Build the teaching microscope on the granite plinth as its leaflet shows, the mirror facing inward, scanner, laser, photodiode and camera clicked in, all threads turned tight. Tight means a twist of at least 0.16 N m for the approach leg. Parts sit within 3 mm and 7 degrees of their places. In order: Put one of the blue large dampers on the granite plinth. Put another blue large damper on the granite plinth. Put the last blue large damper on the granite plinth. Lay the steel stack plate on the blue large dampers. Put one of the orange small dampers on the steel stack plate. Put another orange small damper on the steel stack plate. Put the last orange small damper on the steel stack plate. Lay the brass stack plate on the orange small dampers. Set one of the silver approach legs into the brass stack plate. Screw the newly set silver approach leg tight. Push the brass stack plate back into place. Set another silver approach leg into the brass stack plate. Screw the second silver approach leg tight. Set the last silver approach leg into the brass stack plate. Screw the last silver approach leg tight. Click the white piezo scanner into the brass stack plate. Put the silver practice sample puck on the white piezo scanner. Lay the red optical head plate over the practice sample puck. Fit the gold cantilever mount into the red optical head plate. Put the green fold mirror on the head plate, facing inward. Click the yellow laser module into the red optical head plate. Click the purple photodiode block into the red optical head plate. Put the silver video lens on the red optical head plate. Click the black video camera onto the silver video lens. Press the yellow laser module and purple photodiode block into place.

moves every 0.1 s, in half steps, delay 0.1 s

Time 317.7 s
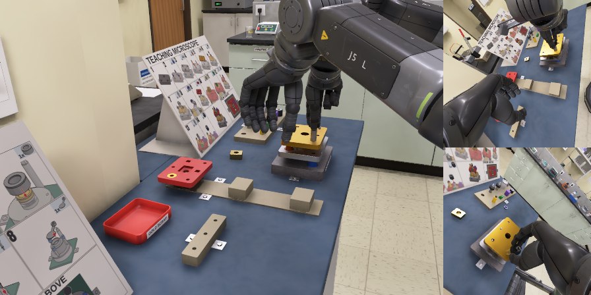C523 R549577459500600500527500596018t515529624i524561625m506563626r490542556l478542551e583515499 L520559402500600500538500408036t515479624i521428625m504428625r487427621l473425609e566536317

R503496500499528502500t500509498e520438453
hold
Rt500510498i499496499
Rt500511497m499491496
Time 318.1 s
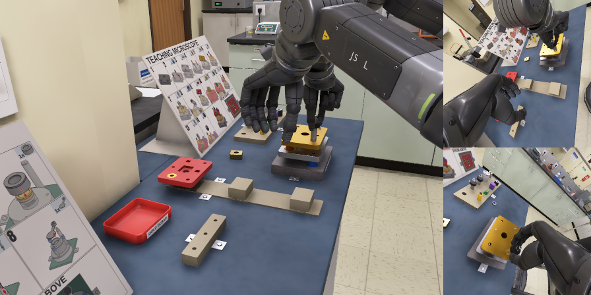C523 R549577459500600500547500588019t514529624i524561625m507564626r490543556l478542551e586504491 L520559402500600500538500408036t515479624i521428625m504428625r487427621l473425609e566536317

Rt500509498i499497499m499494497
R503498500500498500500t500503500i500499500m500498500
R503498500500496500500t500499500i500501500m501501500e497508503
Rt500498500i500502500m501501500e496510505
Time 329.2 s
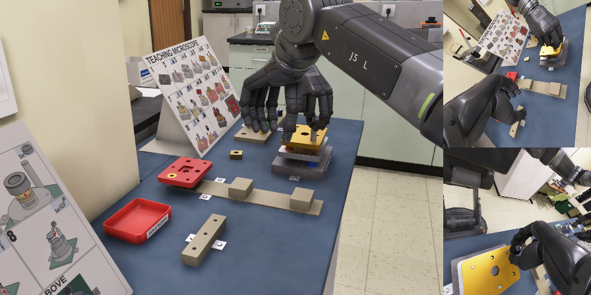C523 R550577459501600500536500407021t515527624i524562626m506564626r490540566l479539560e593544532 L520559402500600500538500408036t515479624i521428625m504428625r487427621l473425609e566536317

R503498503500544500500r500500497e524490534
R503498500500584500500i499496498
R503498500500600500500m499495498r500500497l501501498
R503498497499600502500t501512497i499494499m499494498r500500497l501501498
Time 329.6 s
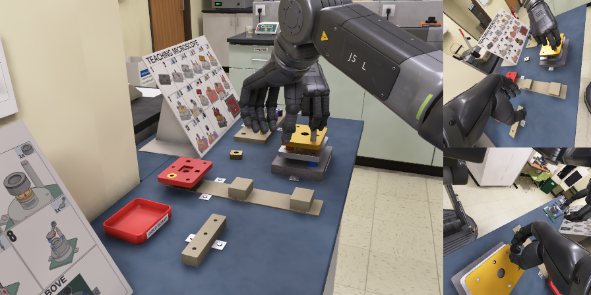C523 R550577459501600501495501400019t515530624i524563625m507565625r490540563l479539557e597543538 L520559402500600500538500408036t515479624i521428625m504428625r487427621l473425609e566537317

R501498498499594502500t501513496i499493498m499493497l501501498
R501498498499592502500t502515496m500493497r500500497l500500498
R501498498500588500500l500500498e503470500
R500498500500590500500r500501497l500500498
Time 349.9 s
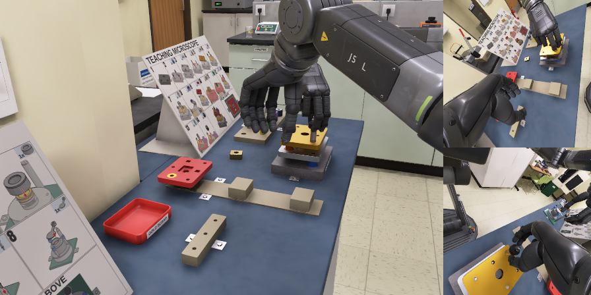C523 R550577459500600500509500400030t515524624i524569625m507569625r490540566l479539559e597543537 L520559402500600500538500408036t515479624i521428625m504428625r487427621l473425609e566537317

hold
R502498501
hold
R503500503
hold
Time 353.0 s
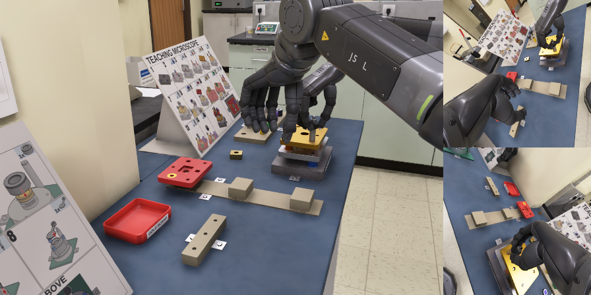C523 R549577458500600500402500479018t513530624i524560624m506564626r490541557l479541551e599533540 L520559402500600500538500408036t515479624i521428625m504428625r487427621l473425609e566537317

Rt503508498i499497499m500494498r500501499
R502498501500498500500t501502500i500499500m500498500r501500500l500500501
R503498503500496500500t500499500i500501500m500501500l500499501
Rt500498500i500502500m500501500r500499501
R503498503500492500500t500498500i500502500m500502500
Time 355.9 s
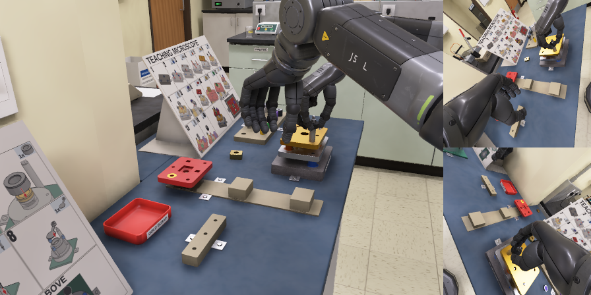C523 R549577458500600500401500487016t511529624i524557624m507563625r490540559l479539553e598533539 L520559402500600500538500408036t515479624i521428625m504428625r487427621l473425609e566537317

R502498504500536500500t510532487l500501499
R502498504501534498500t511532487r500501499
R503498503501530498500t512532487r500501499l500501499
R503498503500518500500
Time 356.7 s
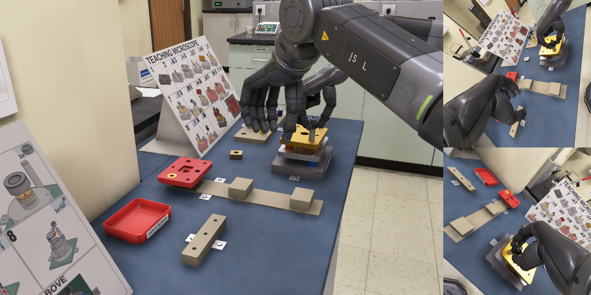C523 R549577458499600499401500517015t509530623i524556624m505564625r490542556l478541551e593531532 L520559402500600500538500408036t515479624i521428625m504428625r487427621l473425609e566537318

R503498503501512498500
R502498501500520500500t516532486m500480490e489488482
R502498501500522500500
R503498500500522500500
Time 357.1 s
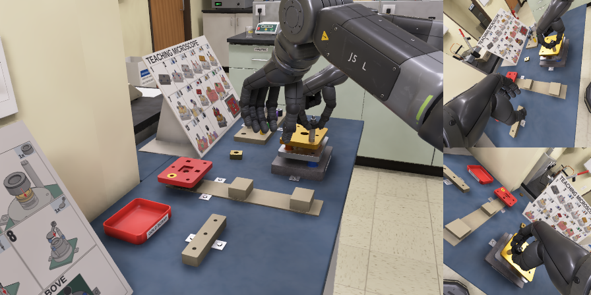C523 R549577458500600500403500526015t509530623i525556624m507564625r489543556l478542551e592530530 L520559402500600500538500408036t515479624i521428625m504428625r487427621l473425609e566537318

R503498500500524500500
R503498500500522500500t518532486i496487495m497479490
hold
hold
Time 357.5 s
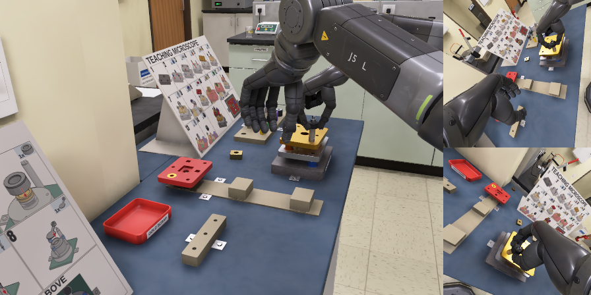C523 R548577458499600500408499540014t509531623i525556625m506564625r489543556l478542551e590530526 L520559402500600500538500408036t515479624i521428625m504428625r487427621l473425609e566537318

Rt519532486i496487494
hold
Rt513522492i497491496m501486494
R502498501500500500500t502505499i499498499m501497499
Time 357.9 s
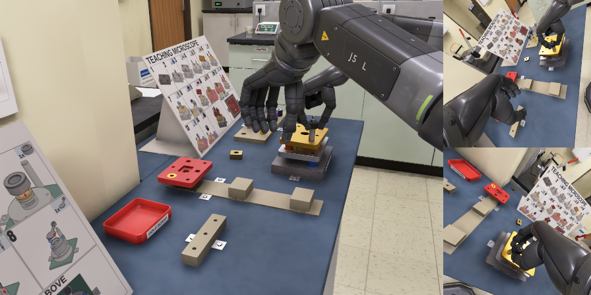C523 R548577458499600500408500540010t520533623i524554624m503563625r489543556l478542551e590530526 L520559402500600500538500408036t515479624i521428625m504428625r487427621l473425609e566537318

R503498500500498500500t485489503i502505502m500505502
Rt486486503i502505501m499509502
Rt489488502i501505501m499507501
Rt492490501i501504501m500505501
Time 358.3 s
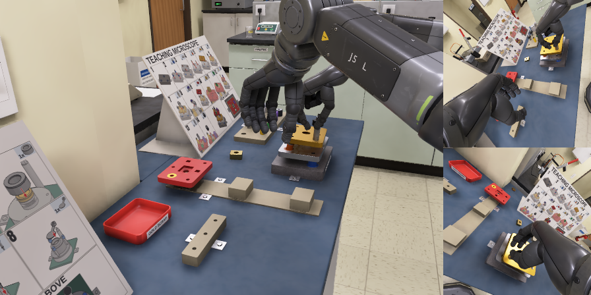C523 R548577458499600500408499539010t517535622i525556624m504564625r489543556l478542551e589530526 L520559402500600500538500408036t515479624i521428625m504428625r487427621l473425609e566537318

R506494505t493486501i500510500m500507500r500499502l500499501
R506472508498498499500t495479501i500515500m501511500r501497503l501498505
R500452518500492500500t496478501i499514500m502508499r500498506l500499504
R485446548500484500500t498484501m502503500r500499504l501498504
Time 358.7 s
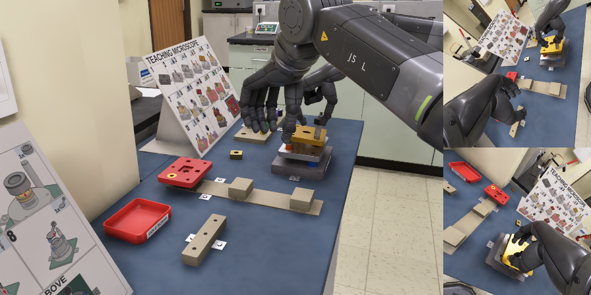C523 R548574459500600499408500538036t513520624i525569625m504573625r490541558l478540553e590529527 L520559402500600500538500408036t515479624i521428625m504428625r487427621l473425609e566537318

R470456574500476500500t502499501r500500503l501499504
R462484595500472500500t503506500r500500502l501499504
R461510599500470500500t503508500r500500502
R461524599500468500500t502505500r500500502e563530565
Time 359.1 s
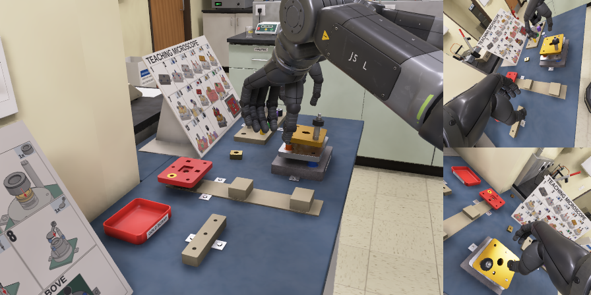C523 R541568475500600500402500522044t514515624i524574625m506574625r490540562l479539558e599528539 L520559402500600500538500408036t515479624i521428625m504428625r487427621l473425609e566537318

R460528598499468502500r500500502l500500501e560530555
R460532598499470502500r500500502e554530545
R463534597502470501500t500501500r500500502
R461536599502470501500
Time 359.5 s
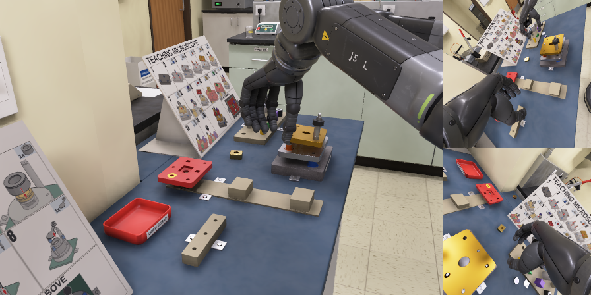C523 R532574495501600500400501499041t515519624i524574625m506574625r490540565l478539559e611534551 L520559402500600500538500408036t515479624i521428625m504428625r487427621l473425609e566537317

R463534597499470502500
R463534597499470502500
R462532595500470503500
R466528585502474501500
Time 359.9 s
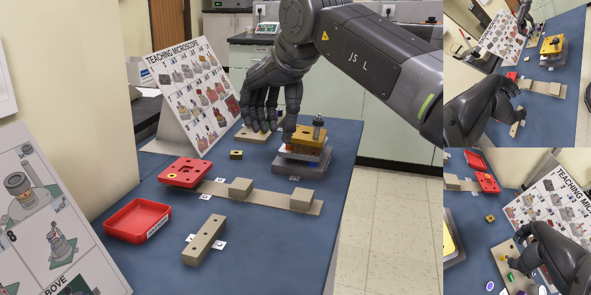C523 R523582516501600499403501477040t515519624i524574625m506574625r490540566l478539559e617541555 L520559402500600500538500408036t515479624i521428625m504428625r487427621l473425609e566537317

R475522565502478501500
R483516546502484501500
R489510530502490501500
R495502514
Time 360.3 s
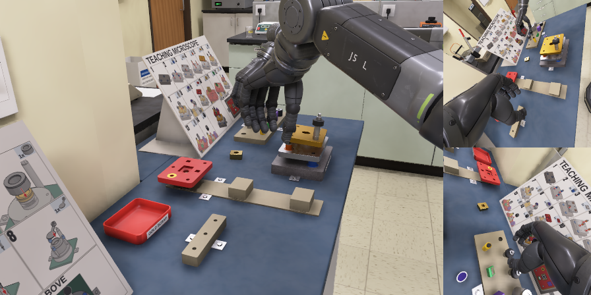C523 R518587529501600500407500463040t515519624i524574625m506574625r490540566l478539559e616545554 L520559402500600500538500408036t515479624i521428625m504428625r487427621l473425609e566537317

hold
hold
hold
Le500492500
hold
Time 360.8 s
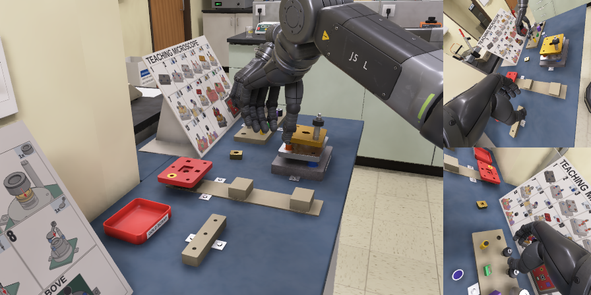C523 R517587530500600500407500462040t515519624i524574625m506574625r490540566l478539559e615545553 L520559402500600500538500408036t515479624i521428625m504428625r487427621l473425609e566537317

Re502500501 Le504484498
hold
Re500502500 L505498504500496500500e503486500
L510504519495480496500e493484508
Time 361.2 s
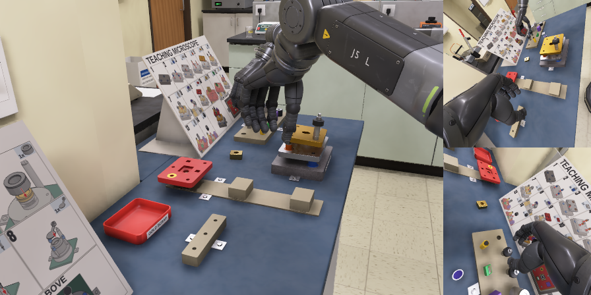C523 R517587530500600500407500462040t515519624i524574625m506574625r490540566l478539559e615545553 L520559402500600500538500408036t515479624i521428625m504428625r487427621l473425609e567534317

L515508534492464493500
L517512547492448491500
L519514554492438488500
L521514555492436488500
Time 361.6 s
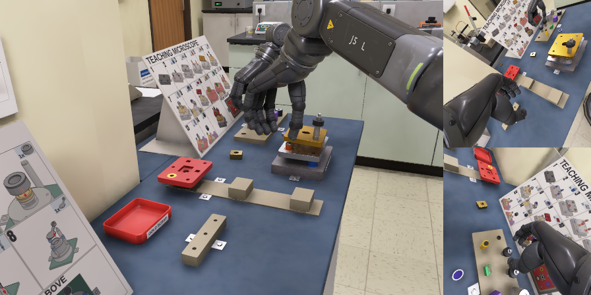C523 R517587530500600500407500462040t515519624i524574625m506574625r490540566l478539559e615545553 L523561409506600496564493423036t515479624i521428625m504428625r487427621l473425609e563531320

L521514555493436486500
L521514552495436485500e452466567
L519516551498436485500
L521514552499434486500
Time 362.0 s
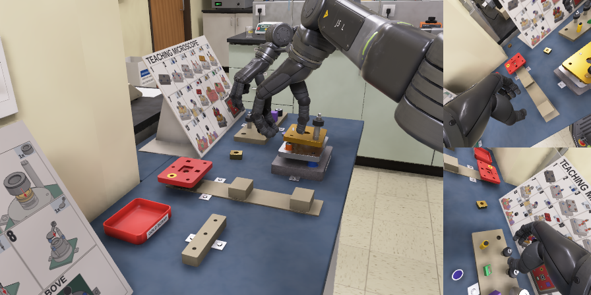C523 R517587530500600500407500462040t515519624i524574625m506574625r490540566l478539559e615545553 L527565421519598497590482461036t515479624i521428625m504428625r487427621l473425609e553525333

L522516551500434484500
R503498500 L520516550503436484500
L522516548503436484500
L522514548506436484500
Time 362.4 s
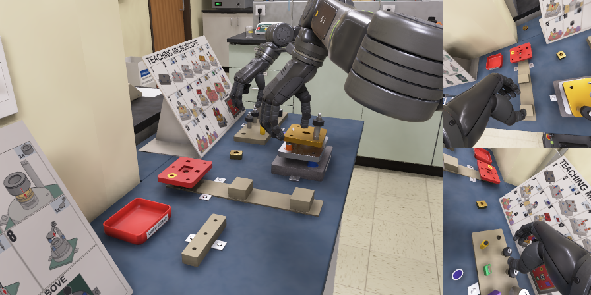C523 R517587530500600500407500462040t515519624i524574625m506574625r490540566l478539559e615545553 L531569432529595510595471506036t515479624i521428625m504428625r487427621l473425609e544521348

L522516548509436487500e481492561
L522516548511436488500e484496558
L523516547511436488500e487498555
L524516548512436489500
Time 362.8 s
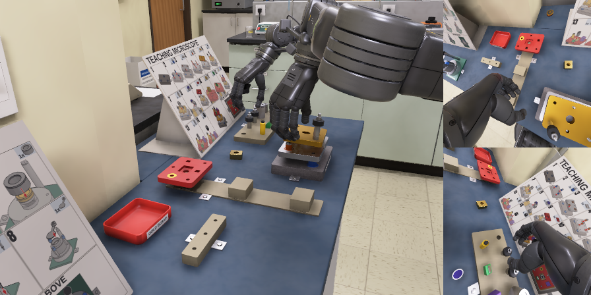C523 R517587530500600500407500462040t515519624i524574625m506574625r490540566l478539559e615545553 L536572444529591530579460546036t515479624i521428625m504428625r487427621l473425609e540520361

L524516548514436491500
L526514546514438493500
L524514542512442495500e495494546
L521510531511460496500e514440533
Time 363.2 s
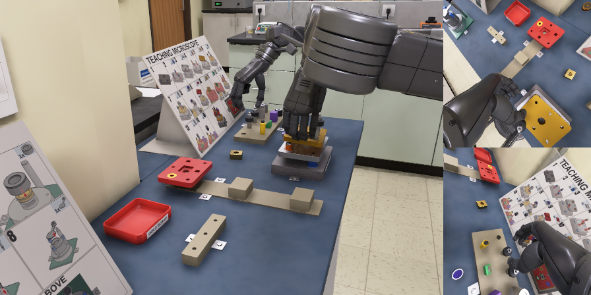C523 R517587531500600500407500462040t515519624i524574625m506574625r490540566l478539559e615546553 L540576455516586549549450572036t515479624i521428625m504428625r487427621l473425609e537521372

L518508521507478498500e538382533
L515506513504486498500e570340548
L500498506503486500500e575362545
L493492499502490501500
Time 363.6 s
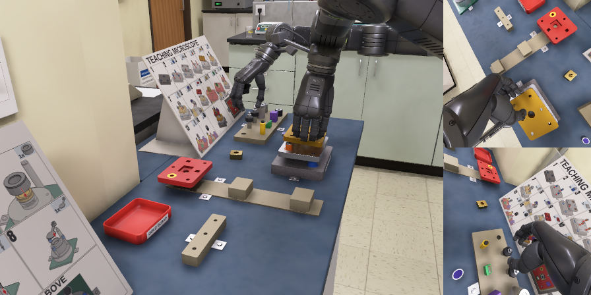C523 R517587530500600500407500462040t515519624i524574625m506574625r490540566l478539559e615545553 L543578460508583555535446577036t515479624i521428625m504428625r487427621l473425609e545499381

hold
hold
hold
hold
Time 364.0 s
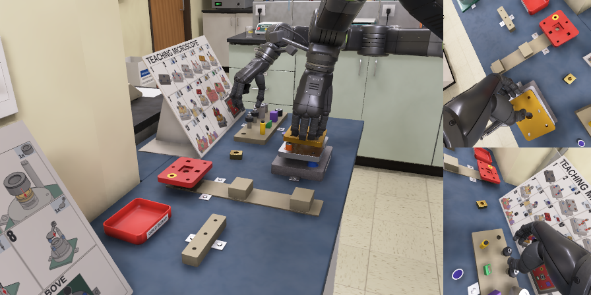C523 R517587530500600500407500462040t515519624i524574625m506574625r490540566l478539559e615546553 L542578460506583555532446578036t515479624i521428625m504428625r487427621l473425609e550491384

hold
L504498495
hold
hold
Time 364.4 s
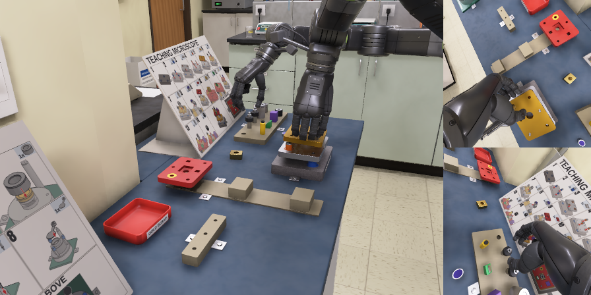C523 R517587531500600500407500462040t515519624i524574625m506574625r490540566l478539559e615545553 L542578460506583555533446578036t515479624i521428625m504428625r487427621l473425609e550491383

L500498497
hold
L501500498
L498516499502500501500e499502507
L498532499e497506513
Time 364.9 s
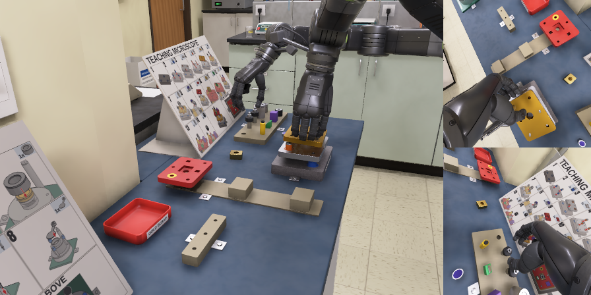C523 R517587531500600500407500462040t515519624i524574625m506574625r490540566l478539559e615545553 L542578460506583555533446578036t515479624i521428625m504428625r487427621l473425609e550491383

L500536500e499504520
L500530503e505496525
L500520506e508492528
L503512508e509490526
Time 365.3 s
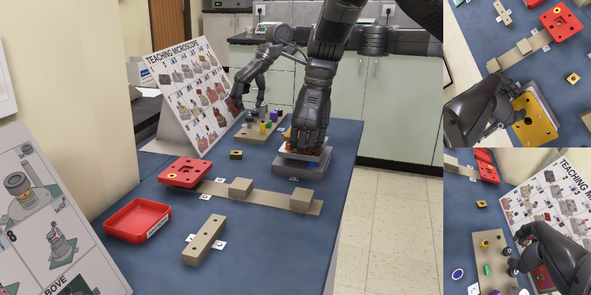C523 R517587531500600500407500462040t515519624i524574625m506574625r490540566l478539559e615546553 L542586461506583556533446577036t515479624i521428625m504428625r487427621l473425609e551491387

L506504511e509492524
L506500511e505496518
L505496507e504498511
L502494501e503496503
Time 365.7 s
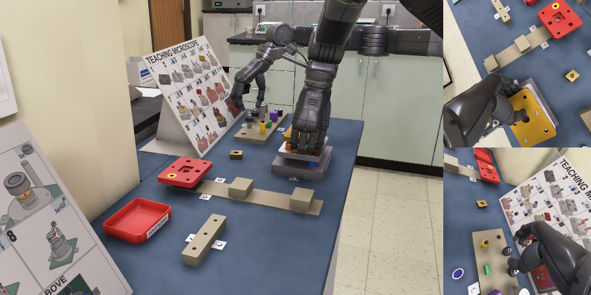C523 R517587531500600500407500462040t515519624i524574625m506574625r490540566l478539559e615545553 L543587463506583556533446577036t515479624i521427625m504428625r487427621l473425609e552489392

L501492498500500503500e507492504
L501492498499500504500i500501500e511488509
L501494498497502503500i500502500r500501500e506494508
L498494499499504502500e502500501
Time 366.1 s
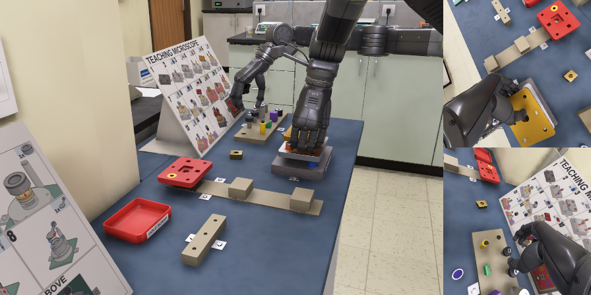C523 R517587531500600500407500462040t515519624i524574625m506574625r490540566l478539559e615545553 L543586463504583555534447578037t515479624i521426626m504427625r487426621l473425609e554488394

L497496497500504500500i500503500m500500501e497504497
L497496497498504499500e497502497
L497496497498506499500i500503499r500502500
Li500504499m500501500
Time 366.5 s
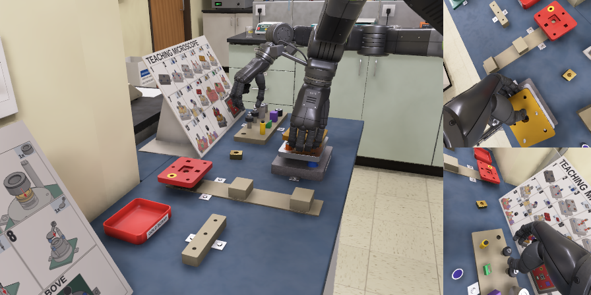C523 R517587531500600500407500462040t515519624i524574625m506574625r490540566l478539559e615545553 L542586464506584554536447577037t515479624i521426626m504427626r487426622l473425609e554488394

hold
hold
L500496497
L498496496
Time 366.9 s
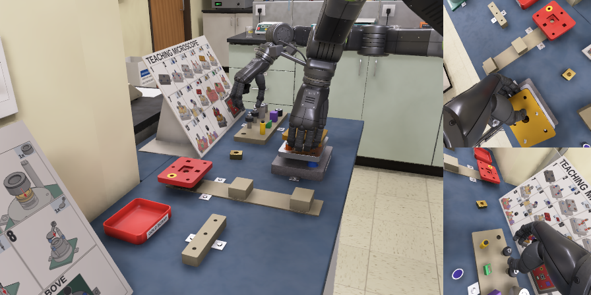C523 R517587531500600500407500462040t515519624i524574625m506574625r490540566l478539559e615545553 L542586464507584554537447576036t515479624i521427625m504428626r487427622l473425609e553488393

L497496495r501502500
hold
hold
L500496497
Lr500501499
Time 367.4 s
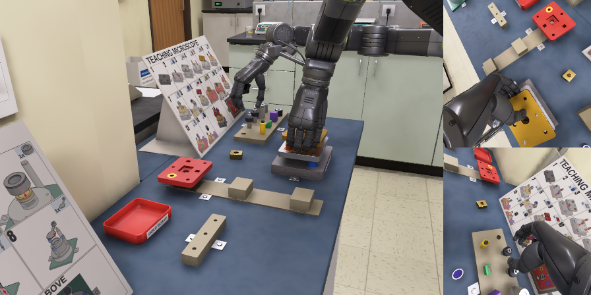C523 R517587531500600500407500462040t515519624i524574625m506574625r490540566l478539559e615545553 L541586463507584554537447577036t515479624i521428625m504428626r488427622l473425609e553488393

hold
hold
R515496486
R531496474500498500500 Lm500500499
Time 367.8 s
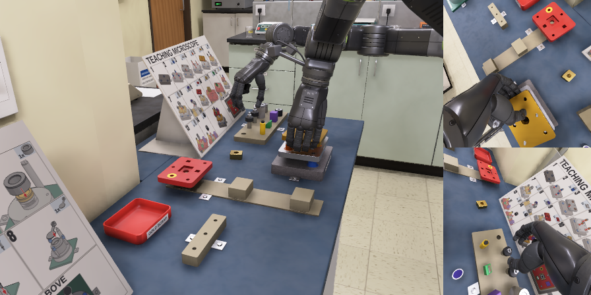C523 R517587530500600500407500462040t515519624i524574625m506574625r490540566l478539559e615545553 L541586463507584554537447577036t515479624i521428625m504428626r488427621l473425609e553488393

R550496461e535494520
R565494450500496500500e543492524
R574492443e546494524
R579496437500496500500e545498521 Lr499501500
